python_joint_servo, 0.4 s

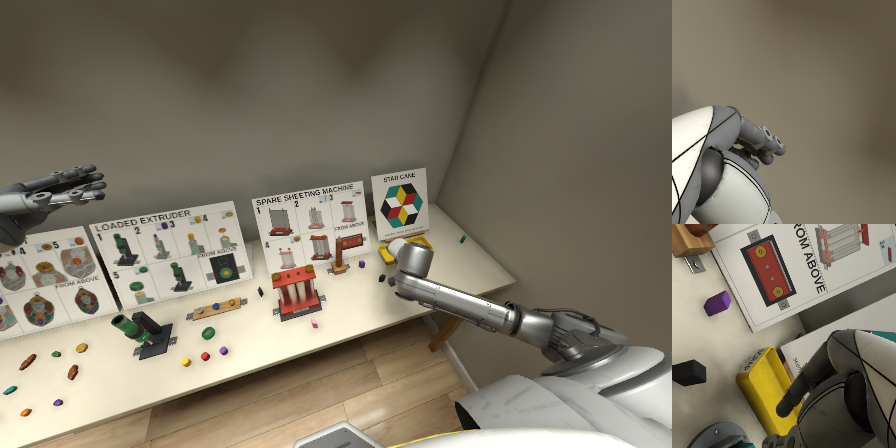R joints 8 52 -37 118 -1 -76 37, 540 -404 93, 7 -48 -87, 99 12 1, 8, tips 16 33 134, 16 69 136, 7 46 78, -11 43 71. L joints 10 66 -3 134 37 -32 133, 598 288 516, 44 -90 -1, -89 -44 12, 104, tips 9 10 133, 25 -112 135, 7 -113 135, -11 -113 131. Torso joints 845. Base. Camera 133 -25 730, 71 -23 -67, -30 -95 0
right.servo_j([0.135, 0.902, -0.647, 2.061, -0.016, -1.326, 0.640])
right.gripper.move(0.008)
right.move_thumb(0.016, 0.033, 0.134)
right.move_index(0.016, 0.069, 0.136)
right.move_middle(0.007, 0.046, 0.078)
right.move_ring(-0.011, 0.043, 0.071)
left.servo_j([0.168, 1.156, -0.052, 2.342, 0.648, -0.560, 2.313])
left.gripper.move(0.104)
left.move_thumb(0.009, 0.010, 0.133)
left.move_index(0.025, -0.112, 0.135)
left.move_middle(0.007, -0.113, 0.135)
left.move_ring(-0.011, -0.113, 0.131)
torso.move(0.845)
base.move(0.000, 0.000, 0.000)

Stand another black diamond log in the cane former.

right.servo_j([0.153, 0.907, -0.747, 2.086, 0.001, -1.156, 0.533])
right.gripper.move(0.009)
right.move_thumb(0.015, 0.033, 0.134)
right.move_middle(0.006, 0.047, 0.081)
left.servo_j([0.169, 1.156, -0.052, 2.343, 0.648, -0.561, 2.313])
